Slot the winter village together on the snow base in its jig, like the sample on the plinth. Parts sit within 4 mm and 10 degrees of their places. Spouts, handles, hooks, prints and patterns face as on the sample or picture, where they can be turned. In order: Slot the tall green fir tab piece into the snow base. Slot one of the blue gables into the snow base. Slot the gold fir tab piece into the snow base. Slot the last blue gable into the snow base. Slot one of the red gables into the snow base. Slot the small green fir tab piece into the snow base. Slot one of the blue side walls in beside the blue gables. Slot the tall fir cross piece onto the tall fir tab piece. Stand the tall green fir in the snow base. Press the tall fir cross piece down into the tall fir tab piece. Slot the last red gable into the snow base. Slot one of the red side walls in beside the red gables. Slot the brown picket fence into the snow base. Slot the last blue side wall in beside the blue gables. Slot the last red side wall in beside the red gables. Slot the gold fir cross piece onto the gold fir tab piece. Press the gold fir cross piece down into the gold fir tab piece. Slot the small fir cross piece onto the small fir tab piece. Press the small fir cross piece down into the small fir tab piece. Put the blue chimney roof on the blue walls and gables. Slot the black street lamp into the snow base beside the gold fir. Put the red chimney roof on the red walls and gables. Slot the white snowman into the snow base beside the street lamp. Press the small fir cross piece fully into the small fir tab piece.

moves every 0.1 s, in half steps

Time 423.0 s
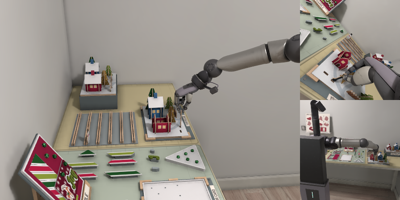C526 R534633506494600500400494501000t513534604i514546605m505537557r492535552e622563478

R502504501500490503500
R502508501500490503500
R502506501500494503500
R500504500
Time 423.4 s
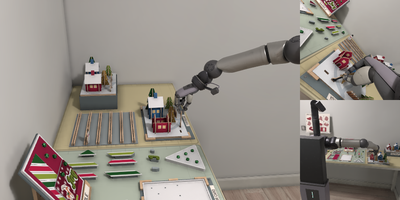C526 R534635506492600500400492496000t513534604i514546605m505537557r492535552e621564478

hold
hold
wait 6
R500502497500498500500
R500504497
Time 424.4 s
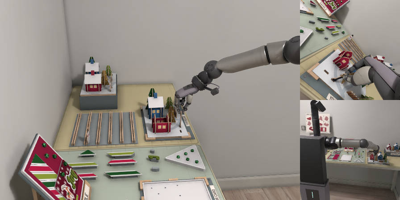C526 R534635507492600500400492496000t513534604i514546605m505537557r492535552e621564478

R498506496
R500506497
hold
hold
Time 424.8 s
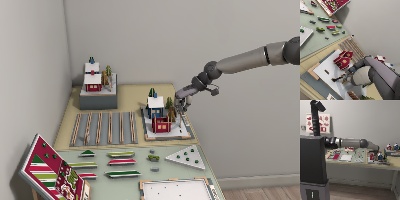C526 R534635506492600500400492495000t513534604i514546605m505537557r492535552e621565478

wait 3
Rt501507498i501492497m500500499r500500499
Rt501509497i501490496m500500498r500500498
R500506497m500500497
R500508497r500500498
Rm500500498r500501498
R500508497m500501498
hold
hold
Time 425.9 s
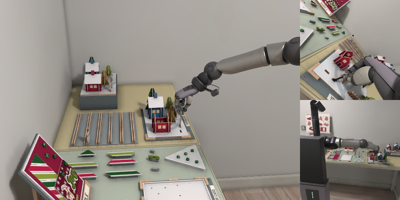C526 R534636506491600500400491495000t513535604i514546605m505538553r492536548e621565478

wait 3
R500510497r500500499
R501512498
R501514498
R501516498
Rt501507498i501492497
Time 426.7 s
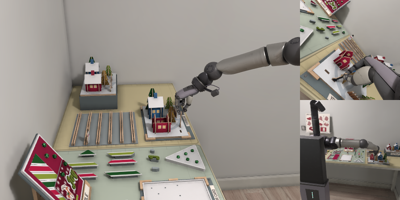C526 R534636507491600500401491495000t513535604i514546605m505538553r492536547e621565478

hold
hold
hold
hold
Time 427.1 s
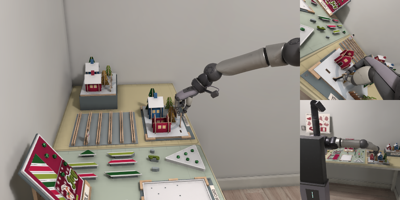C526 R534637507491600500400491495000t513535604i514546605m505538553r492536547e620566478

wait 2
R500502497t501504499i501496499
R500500497t500499500i500499500
Rt500498500i500501500
Rt500497500i500502500
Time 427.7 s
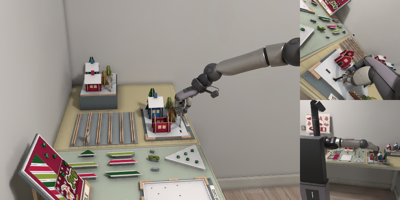C526 R534637506492600500400492495000t512533605i514547605m505538553r492536547e620566478

R501498498t500496500i499504500
Rt500491500i499509500m500500502r500499502
R501486498t500491500i499507500m500500503r500499504
R500476497t500494500m500500504r500498505
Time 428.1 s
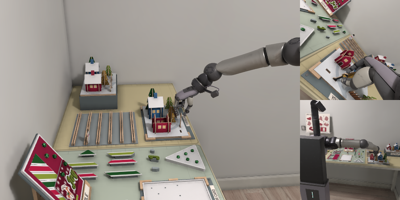C526 R534637507492600500400492495009t512525605i513554605m505538555r492535550e621565478

R500462497m500497505r500499505
R500454497m500498504r500499504
R500462497m500499503r500500503
R501476498m500500502
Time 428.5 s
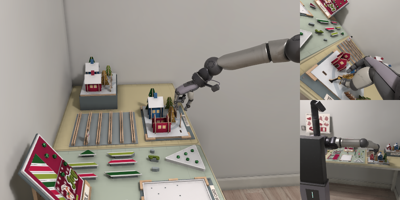C526 R534631506492600500400492495009t512523605i513555605m505535560r492534555e622563478

hold
Rm500501502
hold
hold
E509500
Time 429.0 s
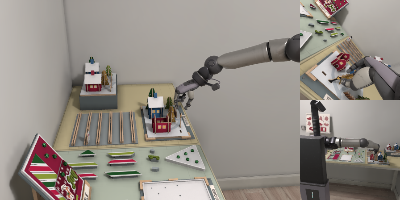C526 R534630507492600500400492495010t512523605i513555605m505536562r492534555e623562478

E533500
R500498497 E565500
E591500
E598500
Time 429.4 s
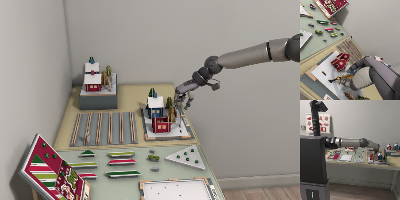C526 R534630506492600500400492495010t512523605i513555605m505536562r492534555e623562478

E583500
hold
hold
hold
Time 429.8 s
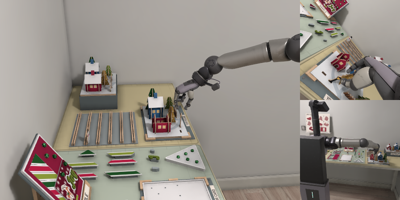C526 R534630506492600500400492495010t512523605i513555605m505536562r492534555e623562478

hold
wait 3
B500501500
B503507500
B508517501
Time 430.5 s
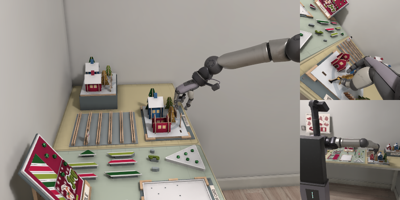C526 R534631506492600500400492495010t512523605i513555605m505536562r492534555e622562477

B513529501
B516539501
B520548501
B523555502
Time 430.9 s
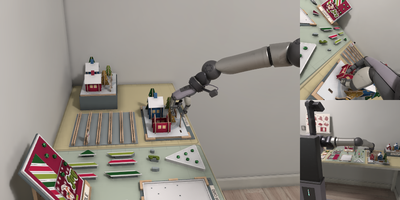C526 R529630489492600500400492495010t512523605i513555605m505536562r492534555e617562461

B525559502
B526561502
B526561502
B525560502
